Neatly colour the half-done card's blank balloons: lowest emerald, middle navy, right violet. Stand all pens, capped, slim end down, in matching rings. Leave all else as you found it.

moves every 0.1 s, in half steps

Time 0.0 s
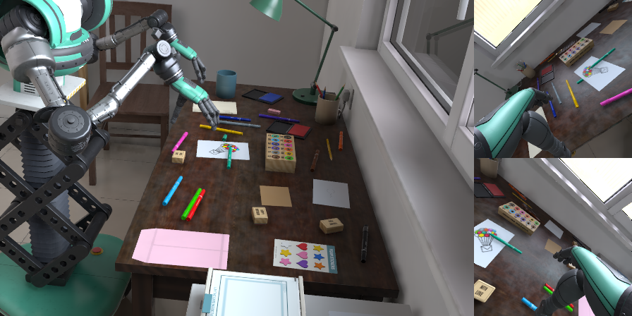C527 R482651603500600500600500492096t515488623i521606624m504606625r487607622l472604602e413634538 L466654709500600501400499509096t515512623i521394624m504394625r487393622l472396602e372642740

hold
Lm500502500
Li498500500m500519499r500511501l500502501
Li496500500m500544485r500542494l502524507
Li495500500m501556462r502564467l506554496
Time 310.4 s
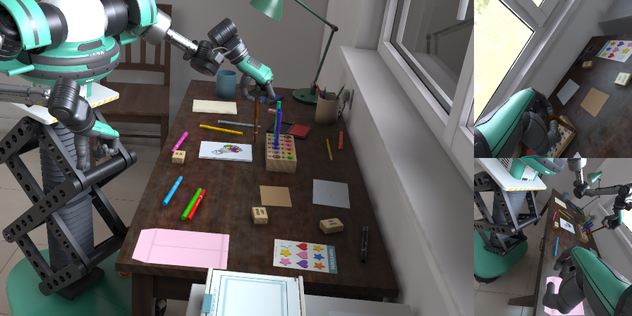C527 R431647520500600500536500593014t518526607i517567608m507543574r490540566l478539559e343593499 L526635607508598516405502530001t518466606i519443608m506457568r490460561l479460555e486626683

L563446568479502505500t500495498i501506497m500500497r500499497l500500498
L565450567479500505500t500494497i501507496m500500497l500499498
L560452563480500502500t500493496i501508495r500499498
L552456556482500503500t501492496i502509495m500499498r500499498l500499498
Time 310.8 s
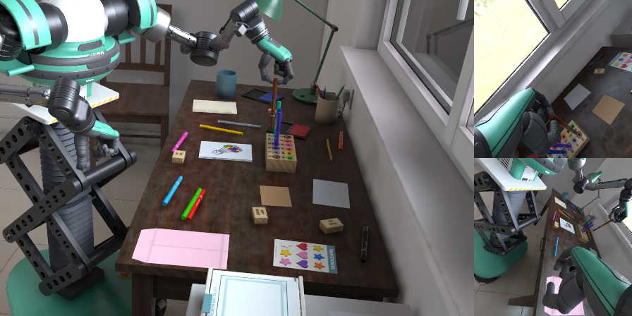C527 R431647520500600500536500593014t518526607i517567608m507543574r490540566l478539559e343593499 L540623621505600499405505530001t518466606i518443608m507457564r490459558l478459552e484622694

L541464544487502502500t501491496
L529472531490502500500
L515484514494500499500t500492496m500499499r499499499
Lt500495498i500506497
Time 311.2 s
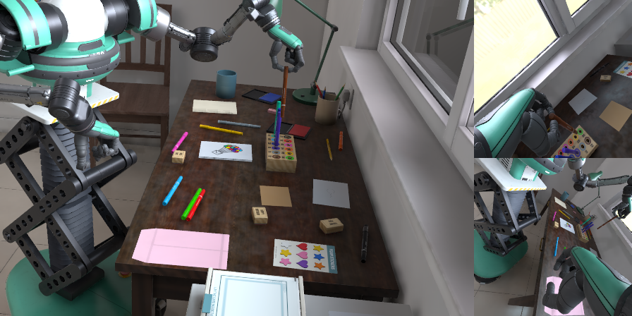C527 R431647520500600500536500593014t518526607i517567608m507543574r490540566l478539559e343593499 L546617628505600491405507531002t518466606i519443608m506455563r490458556l478458551e483620698

L500500500t500497498i500504497
Lm500500501r500499500
Ll500500501
Li501505498r500500501
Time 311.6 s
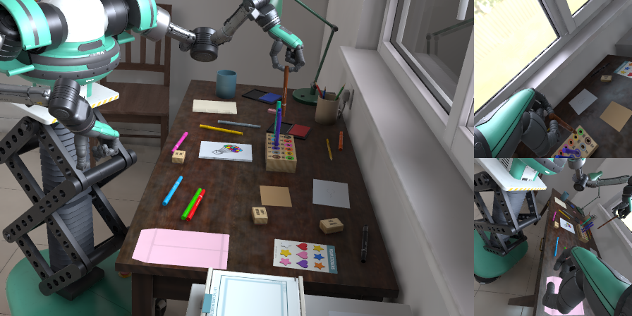C527 R431647520500600500536500593014t518526607i517567608m507543574r490540566l478539559e343593499 L546617628505600492405507531002t518466606i518443608m506455563r490457556l478458551e483620698

hold
L497512500
L496532501
L495556503
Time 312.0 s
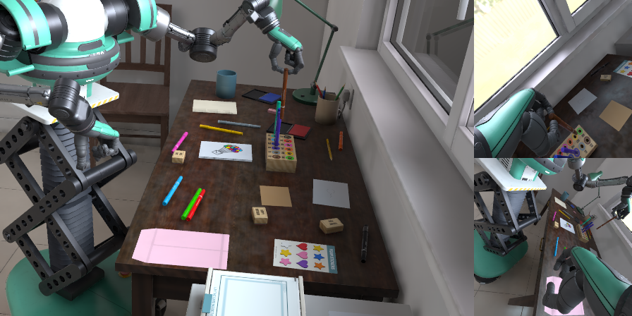C527 R431647520500600500536500593014t518526607i517567608m507543574r490540566l478539559e343593499 L546620628505600492405507531002t518466606i519443608m506455563r490457557l478458552e482621698

L495572503498500501500
L495578503
L496580501
L498576501
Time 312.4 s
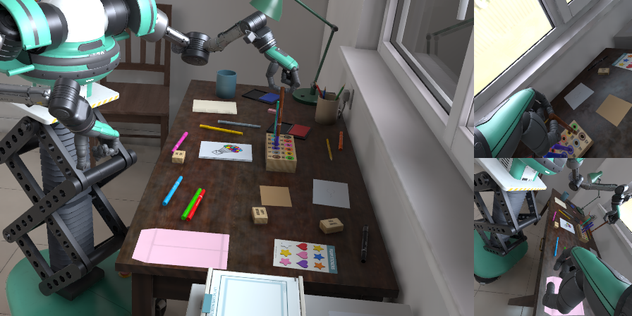C527 R431647520500600500536500593014t518526607i517567608m507543574r490540566l478539559e343593499 L545634629504600491405507531002t518466606i519443608m506455563r490457557l478458552e475626703

L500568500
L500552500
L500538500
L497524500
